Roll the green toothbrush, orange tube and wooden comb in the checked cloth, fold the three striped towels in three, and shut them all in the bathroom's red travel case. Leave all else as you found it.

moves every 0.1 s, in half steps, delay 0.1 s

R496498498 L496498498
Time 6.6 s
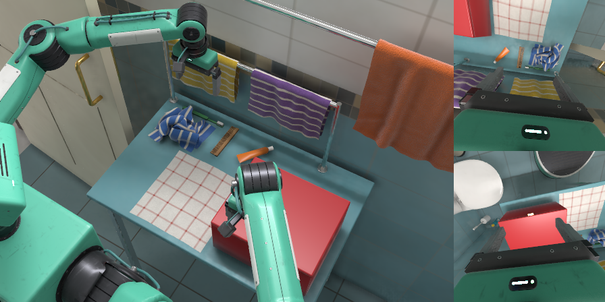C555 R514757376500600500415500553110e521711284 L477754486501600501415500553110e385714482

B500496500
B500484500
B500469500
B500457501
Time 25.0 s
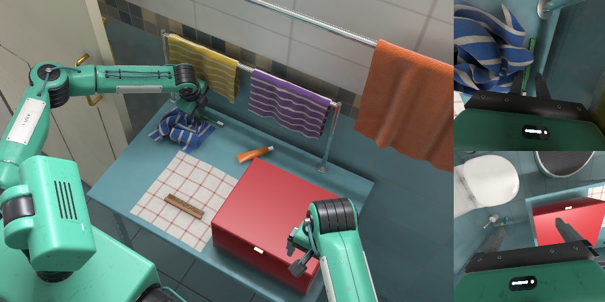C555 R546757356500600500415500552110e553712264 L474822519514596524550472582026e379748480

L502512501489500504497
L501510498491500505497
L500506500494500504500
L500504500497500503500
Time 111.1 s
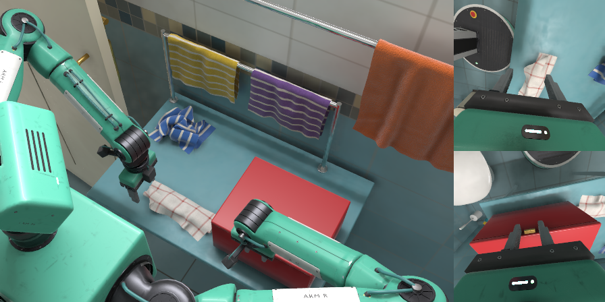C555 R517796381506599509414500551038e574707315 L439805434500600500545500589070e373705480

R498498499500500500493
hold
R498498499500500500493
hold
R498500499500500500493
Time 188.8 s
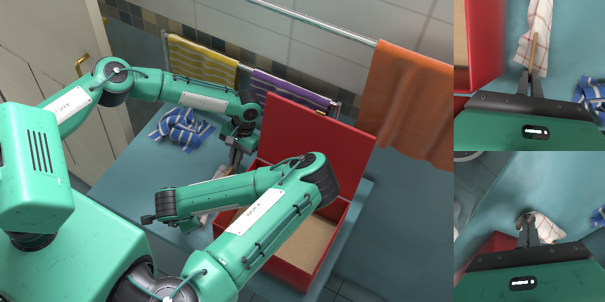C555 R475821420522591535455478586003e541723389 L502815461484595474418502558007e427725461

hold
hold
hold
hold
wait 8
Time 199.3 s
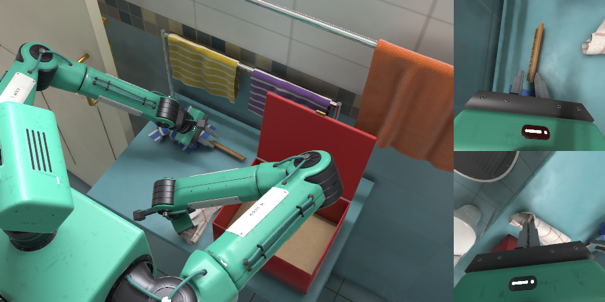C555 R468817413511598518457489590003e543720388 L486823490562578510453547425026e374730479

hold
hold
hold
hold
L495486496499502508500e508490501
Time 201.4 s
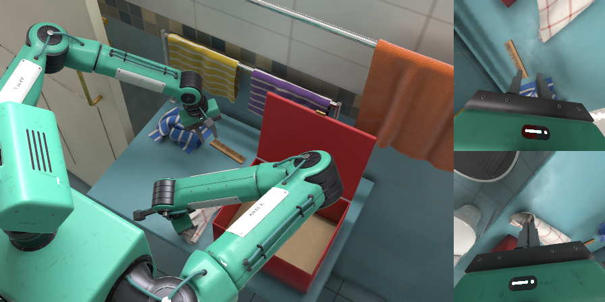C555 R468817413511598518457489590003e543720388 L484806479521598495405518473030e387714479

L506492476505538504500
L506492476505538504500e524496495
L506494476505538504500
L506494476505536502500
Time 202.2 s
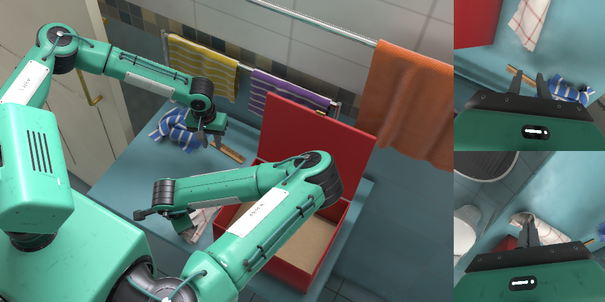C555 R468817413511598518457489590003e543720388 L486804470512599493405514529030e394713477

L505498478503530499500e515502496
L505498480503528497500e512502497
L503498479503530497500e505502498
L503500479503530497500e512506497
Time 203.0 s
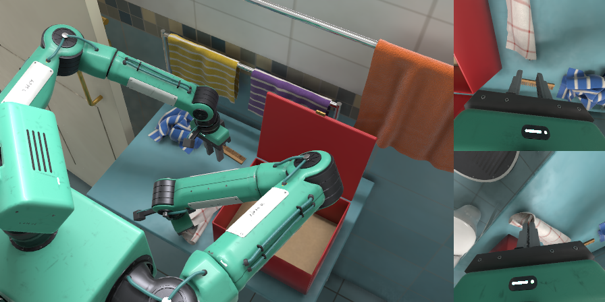C555 R468817413511598518457489590003e543720388 L489804462512599492428514568030e397714476

L505502480502532495500
L505502480502532495500
L505502480504532495500e508500497
L505502478505532494500
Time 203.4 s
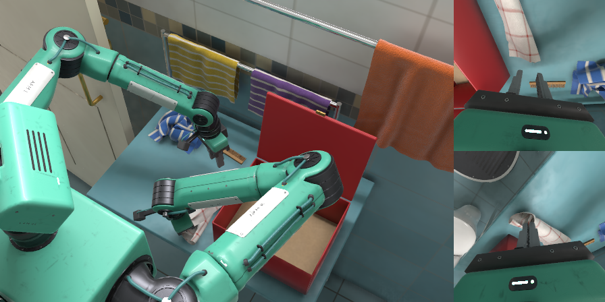C555 R468817413511598518457489590003e543720388 L490805458514599492447514584030e398715476

L505502478503532493500
L505506478503532493500
L506506481503532493497
L505506478503534493500
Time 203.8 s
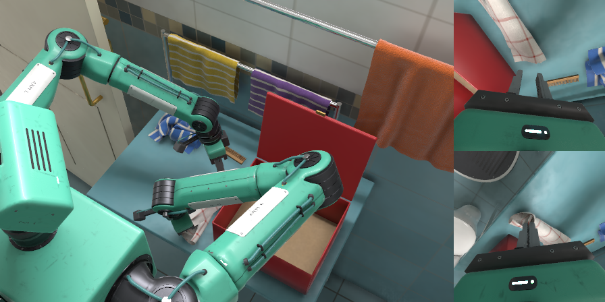C555 R468817413511598518457489590003e543720388 L492807454517598491470513595030e399716476

L505506478503534493500
L506506481501530492500
L505506485501526492500e503508499
L502504490501520494500
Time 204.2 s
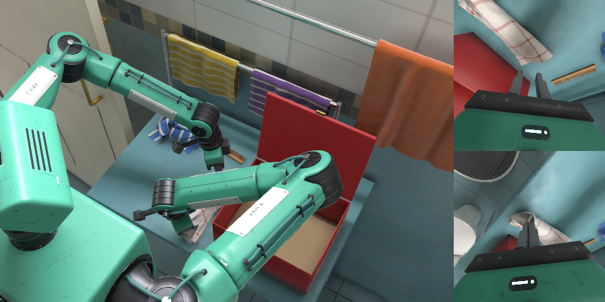C555 R468817413511598518457489590003e543720388 L493808450520597489494513599027e399719475

L501502492502514496500
L500500496501508498500
hold
hold
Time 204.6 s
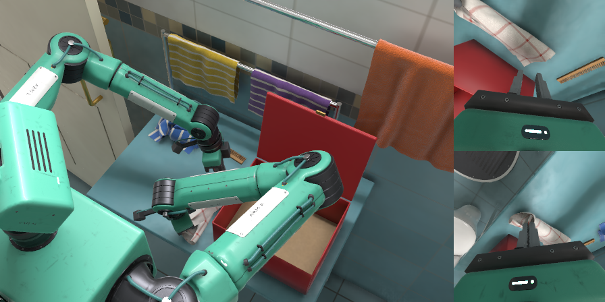C555 R468817413511598518457489590003e543720388 L493809448521597487504512599027e399719475

hold
L499498497
L500498496502504501500
L501498494503514499500
L501500492505524498500
L500502489507532499500
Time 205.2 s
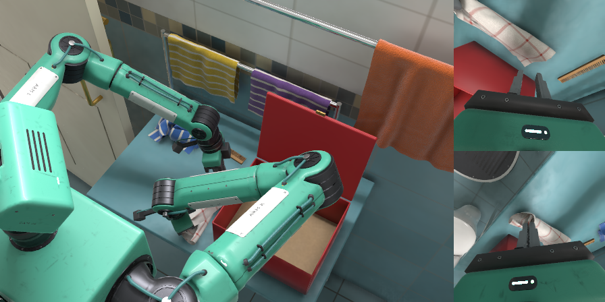C555 R468817413511598518457489590003e543720388 L494809448520597487509511599027e400719475

L501502487509536500500
L501504487509534500500
L501508487507532499500e516502494
L501510487507530499500e516502494
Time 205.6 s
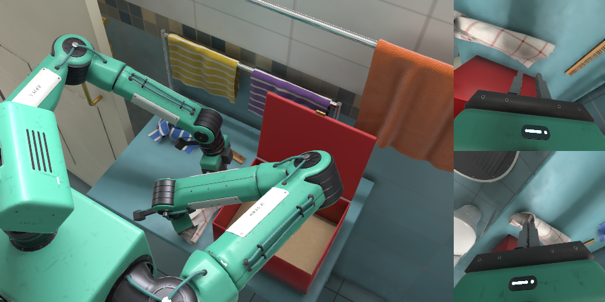C555 R468817413511598518457489590003e543720388 L494810446518598488533505594027e402720474

L501510487507528499500e519504493
L499512488506526501500
L500512489504522500500
L500514489504520500500
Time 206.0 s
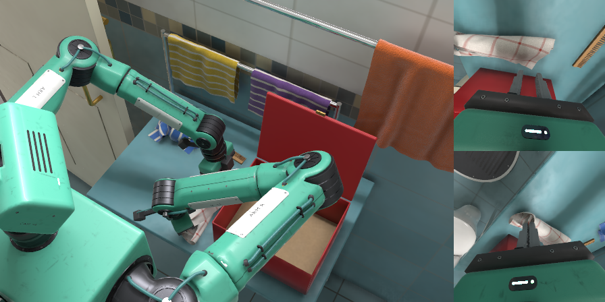C555 R468817413511598518457489590003e543720388 L495813444516598490553501585027e405720473

L500516491504516500500
L500516491503514499500
L501516492503510499500
L501518492503508499500
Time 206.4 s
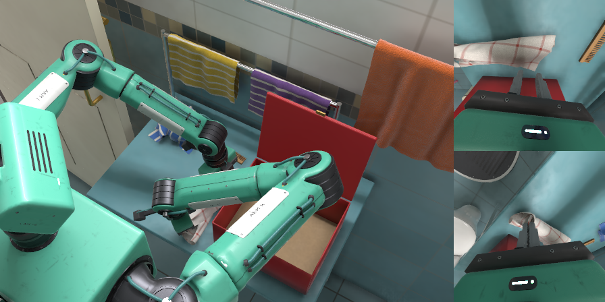C555 R468817413511598518457489590003e543720388 L495816442514598490563498577027e407722472

L500520491
L500524491
L499526493
L501528494
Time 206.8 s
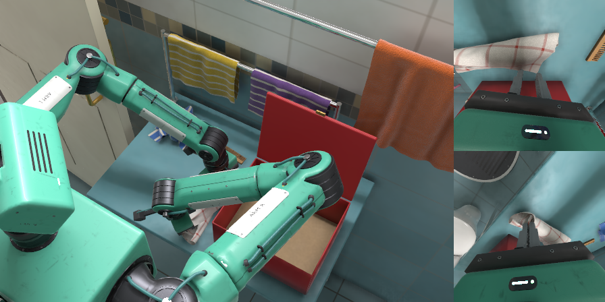C555 R468817413511598518457489590003e543720388 L495821440514599491566497575027e409726471

L500524496
L498518495e507510494
L499510497
hold
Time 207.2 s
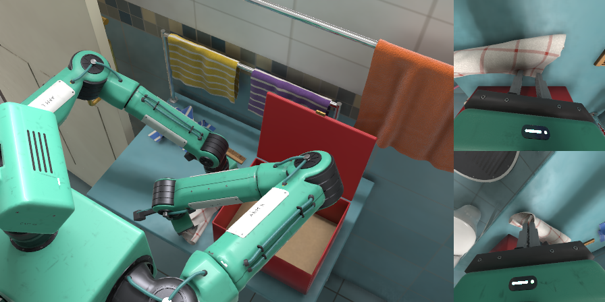C555 R468817413511598518457489590003e543720388 L495827440514599491566497575027e410729470

hold
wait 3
L498498499
L497498501
hold
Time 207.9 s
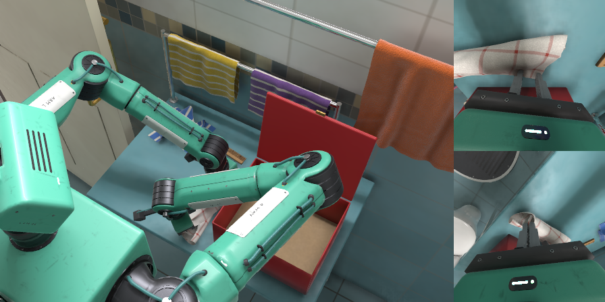C555 R468817413511598518457489590003e543720388 L496828440514599491566497575027e410729470

hold
hold
L499500497
L499502497
L499504497
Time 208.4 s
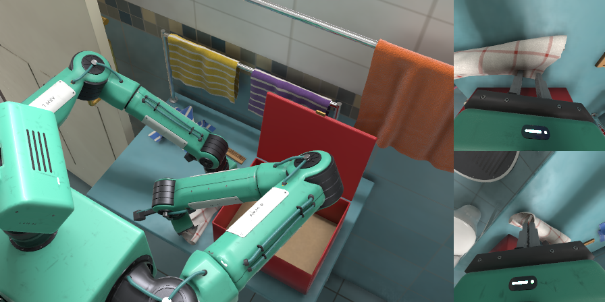C555 R468817413511598518457489590003e543720388 L495828440514599491566497575027e410729470

L499504497
L499504497
L499504497
L499504497
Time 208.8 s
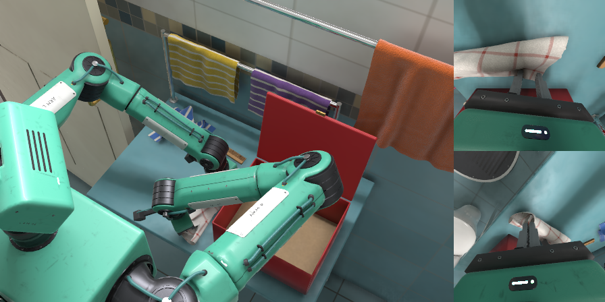C555 R468817413511598518457489590003e543720388 L496829440514599491566497575027e410730469

hold
L498504499500500500496
hold
L499504497501500498493
hold
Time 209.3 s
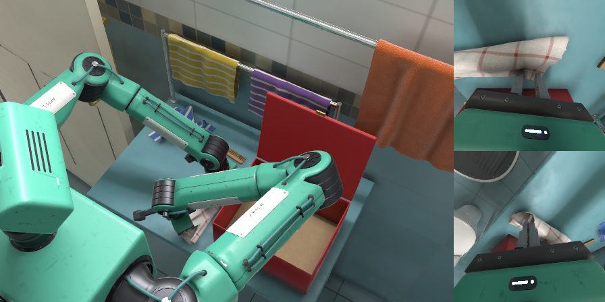C555 R468817413511598518457489590003e543720388 L496829440514599490566498575023e411730469

L500504500500500500494
L500504500500500500495
L500504500501500498493
L499502502501500498493
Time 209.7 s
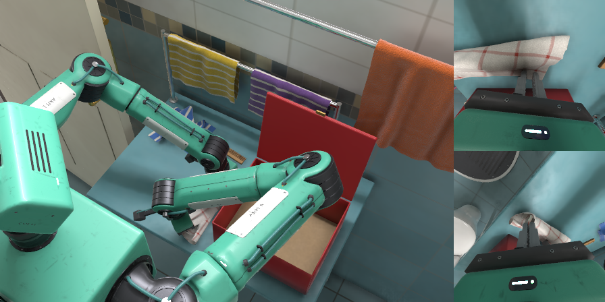C555 R468817413511598518457489590003e543720388 L496829439514599490566498575014e411730469

L498504499503500499493
hold
L498502499500500500495
hold
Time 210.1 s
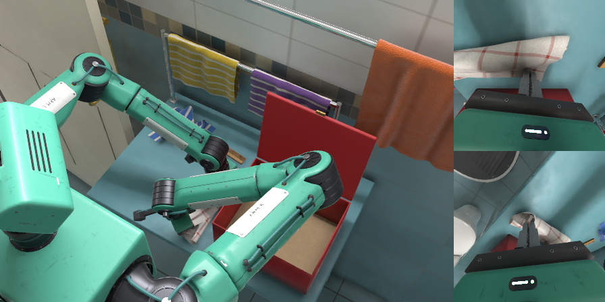C555 R468817413511598518457489590003e543720388 L496829439514599491566497575003e411730469

L500504500
hold
hold
hold
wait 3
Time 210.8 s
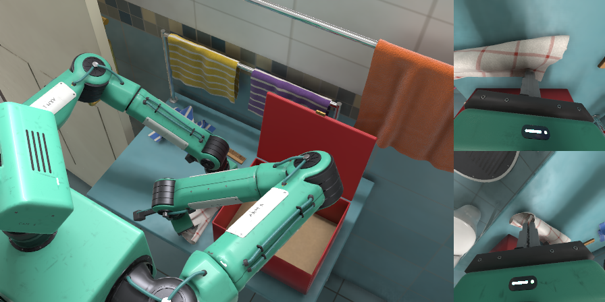C555 R468817413511598518457489589003e543720388 L496829439514599490566498575000e411730469

hold
R502500501 L497500501
R503500503 L497494501
R504500506 L497488501
R505498509 L498484499
R505500509 L496482498
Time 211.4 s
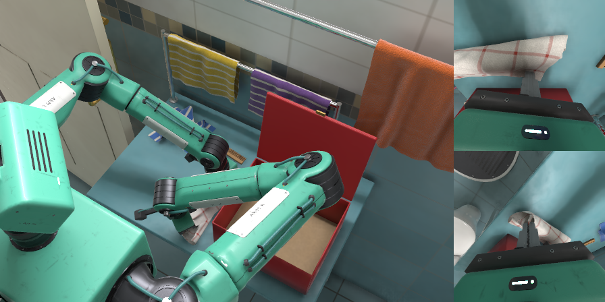C555 R469817414511598518457489590003e543720387 L496828440514599490566498575000e410730470

R505500509 L496482500
R505500509 L497482501
R506500507 L497484501
R505500504 L498488499
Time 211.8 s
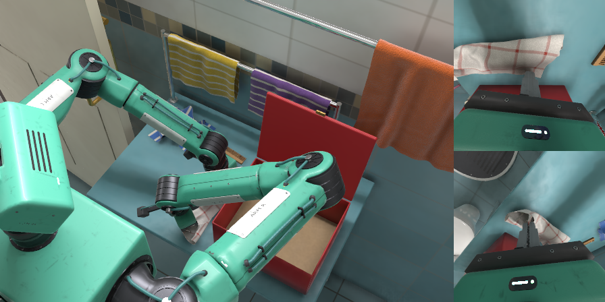C555 R470817416511598518457489589003e544720387 L495824440514599491566498575000e409728471

L498492499
R500498500
hold
hold
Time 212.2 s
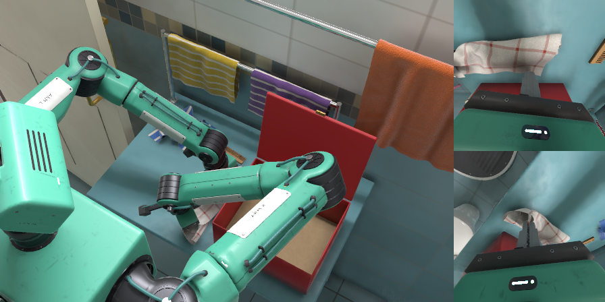C555 R471817417511598518457489590003e544719387 L495823440514599491566498575000e409727471

hold
L499500502505502504517
L500500504510502511534
L501502503510500511500
L500504500507500510500
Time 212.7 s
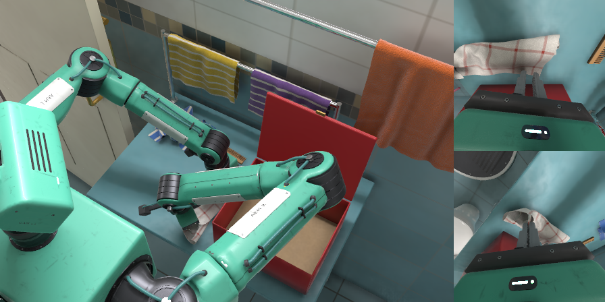C555 R471817417511598518457489590003e544719387 L495823441510599494567498575025e411726470

R498500499 L500508500
L498510499
L496512498
L498512499
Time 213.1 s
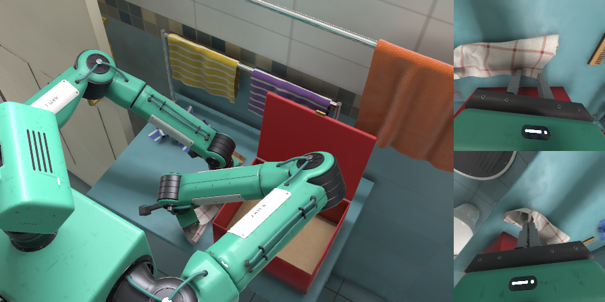C555 R471817417511598518457489590003e544720387 L495825441506600497567499574034e414727468

L498512499
L498508499
Le505498498
hold
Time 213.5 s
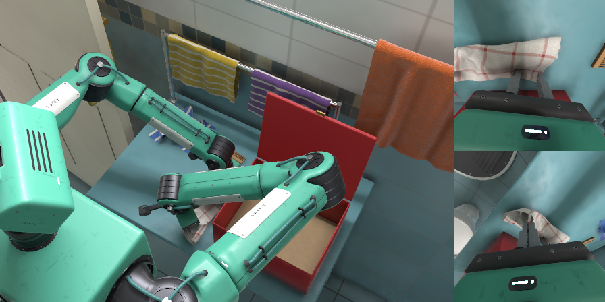C555 R471817417511598518457489590003e544720387 L495828441506600497567499575034e414728468

hold
L499498497
hold
L499502497
L499504497
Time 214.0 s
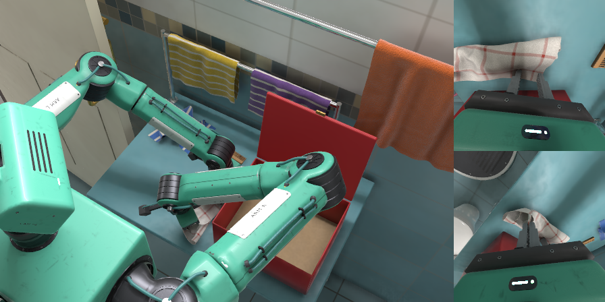C555 R471817417511598518457489590003e544720387 L495828441506600497567498575034e415728468

L498504499
L498504499
L498506499
L499506497
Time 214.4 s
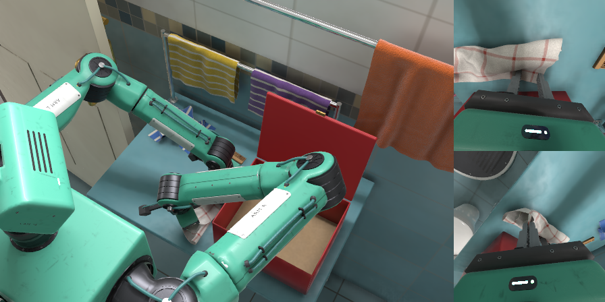C555 R471817417511598518457489590003e544720387 L495829441506600497567499575034e415728467

hold
L498504499500500500495
hold
L499504497501500498500
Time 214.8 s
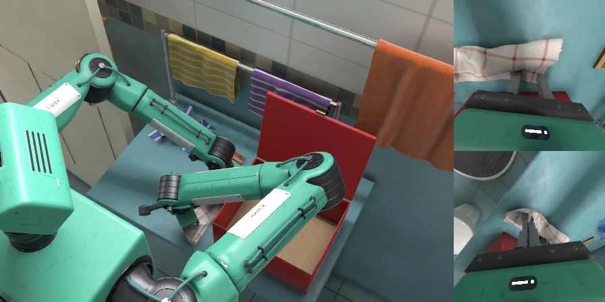C555 R471817417511598518457489589003e544720387 L495829441506600496567499574033e415729467

hold
L498506499501500498496
hold
L498504499500500500496
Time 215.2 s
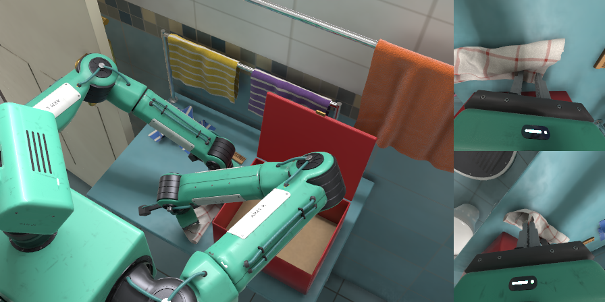C555 R471817417511598518457489590003e544720387 L495829441506600497567499574025e415729467

hold
L499504497501500498496
hold
L498504499501500498496
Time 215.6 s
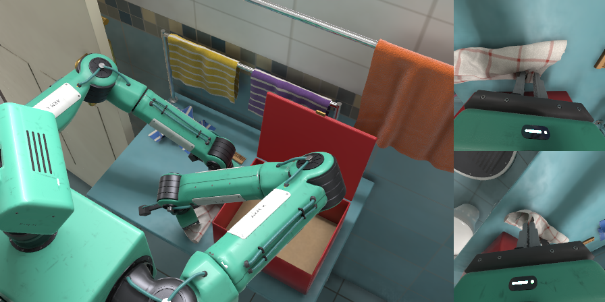C555 R471817417511598518457489590003e544720387 L495829441506600496567499574017e415729467

hold
L498504499500500500493
L497504497500500500493
hold
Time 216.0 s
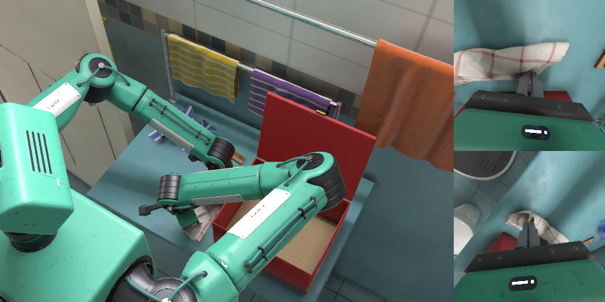C555 R471817417511598518457489590003e544720387 L495829441506600496567499574007e415729467

hold
L497506497
hold
L497504497
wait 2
R499496497 L498498499
R499494497 L497490501500498500500
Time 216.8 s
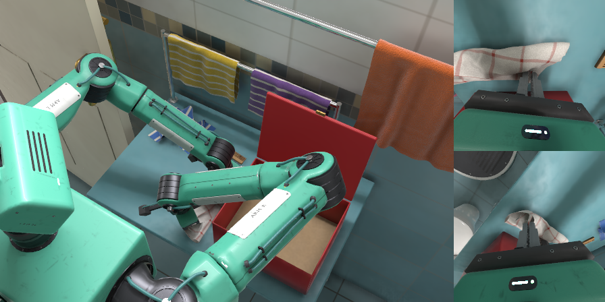C555 R471817417511598518457489590003e544720387 L495829440506600497567498574007e415729467

R497490497499502502500 L496480505502498501500
R497488497 L497474507502498501500
R497486497 L497472507501498503500
R497486497497502501500 L495472506501498503500
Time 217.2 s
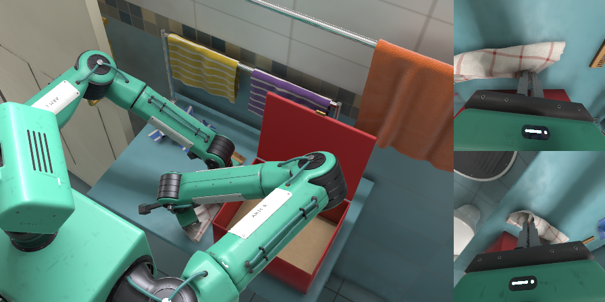C555 R471816416510598517458489590003e545719386 L495826441506600497566498575007e414726468

R497486497 L494472508501496503500
R497486497497502501500 L494474508
R497486497499502502500 L494474508501498503500
R496486498499504502500 L494474508501496503500e497480503
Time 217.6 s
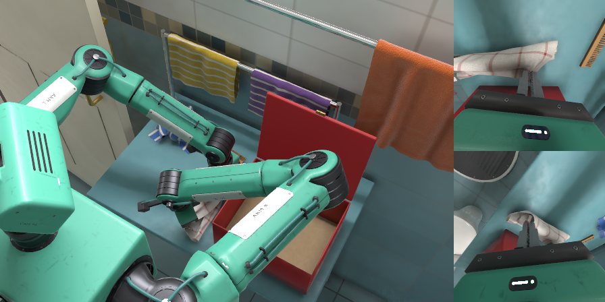C555 R471813416510598515459490591003e545717386 L494820443504600498564499576007e413723469

R495484498497504501500 L496472509
R495482498497504501500 L493474510502496501500
R494482499498504504500 L491476511502496501500
R494480499498504504500 L492474512501496503500
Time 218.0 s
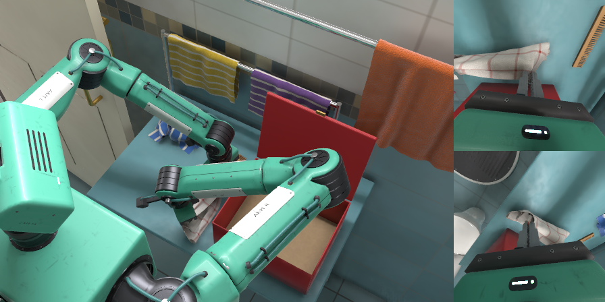C555 R470810416509599514462491592003e545715386 L493815446502600499562499578007e412719470

R492480499497504503500 L492474512501494503500
R489480500497506503500 L490476513502494501500
R489480500497506503500 L489476515502494501500
R489478500497506501500 L492474514502494501500
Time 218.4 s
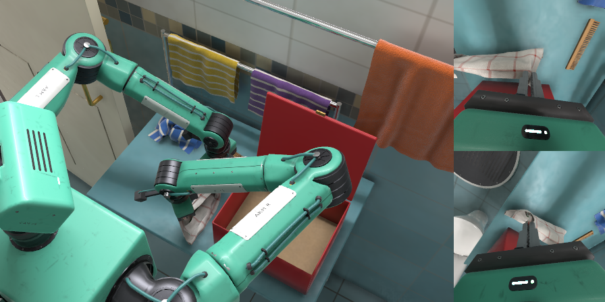C555 R469806416507599512465491593003e546713385 L491809448501600499559500580007e410715471

R487478499497506503500 L492474514502494501500
R486480498497506503500 L489476515
R486480498497506503500e497500501 L491476516502496501500e489484504
R486478498497506503500e496490505 L491476516e488480503
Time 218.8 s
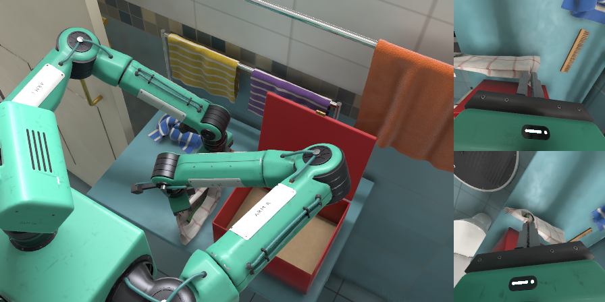C555 R467801417507599510470492595003e545711386 L489804451500600500557500583007e407712473

R486480498497506503500e496486505 L490476517501496498500
R483480499497506503500e496490505 L490476517
R481480498496508505500e494498504 L490476517503496499500
R480480500496508505500e496494505 L489476519
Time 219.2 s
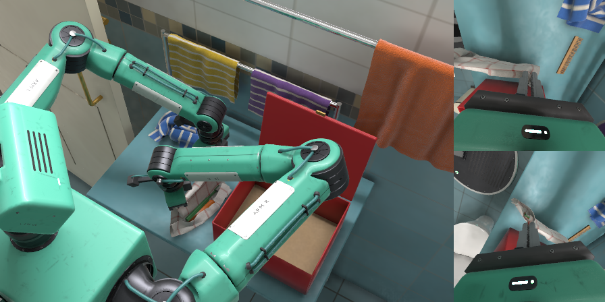C555 R465797419506599509475492596003e544709387 L486800453500600499555501584007e403709474

R480480500497508503500e489494510 L487476518
R478480501497508503500 L487478518503498497500
R476482500496508505500 L490480517
R479486497494506504500 L491484516
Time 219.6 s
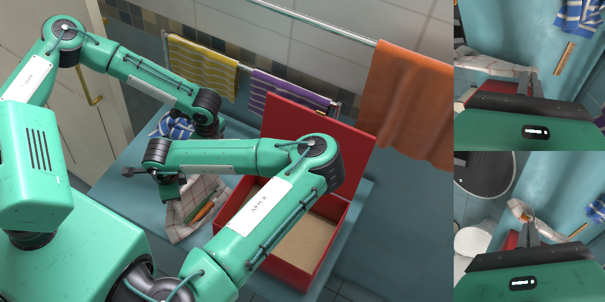C555 R462793421505600508481493598003e542707389 L483795456499600499553501585007e400705475

R487488501497504501500 L493486510503498499500
R491492500499504502500 L493492506
R495494498 L497494503
hold
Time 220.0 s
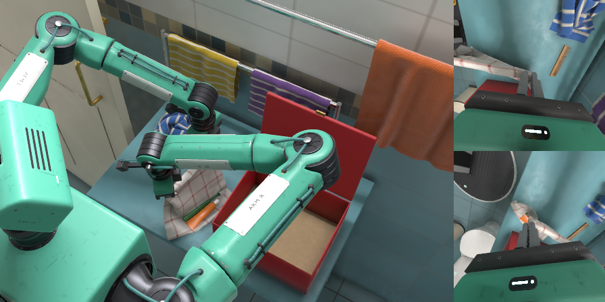C555 R459790421504600507485494599003e540706390 L481792458500600500552500585007e397704476

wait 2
R497500497
hold
R499498497 L502498501
R503494497 L504494500
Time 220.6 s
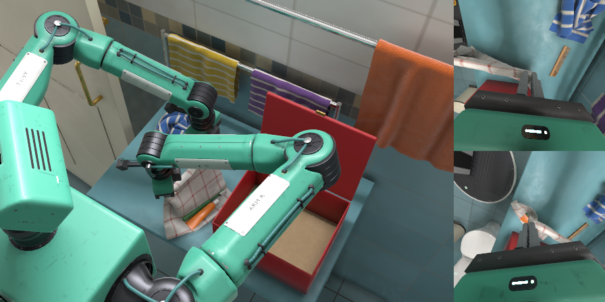C555 R459790421504600507486494599003e540706390 L481792458500600500552500585007e397703476

R507488499498500499500 L506486501
R509484500 L511482500
R511482500497502501500 L513478499
R512480499 L512478499
